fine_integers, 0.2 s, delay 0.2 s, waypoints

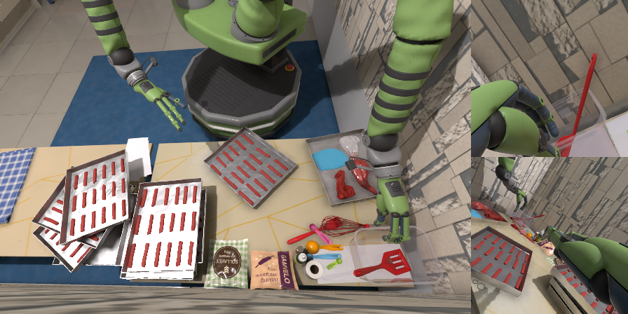R 492 172 481, 3 38 -93, 8 92 38, 31, tips 62 122 85, 27 162 112, 4 173 119. L 300 886 425, 27 37 -89, -51 -72 -46, 35, tips 15 -16 146, 23 -66 144, 7 -66 143. Camera 648 750 1117, -28 -41 -87, -72 69 -9
49222,17193,48053,1324,30641,6014,3109,6222,12172,8485,2722,16213,11198,437,17348,11888,29966,88580,42511,-25526,8142,-2078,3513,1490,-1589,14649,2337,-6584,14353,660,-6621,14345

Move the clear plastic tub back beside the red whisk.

49244,17137,48010,1452,30699,6078,3076,6223,12172,8481,2704,16157,11235,362,17411,11923,28019,86026,48508,-25533,8152,-2078,3492,1483,-1521,14649,2333,-6578,14356,657,-6629,14341
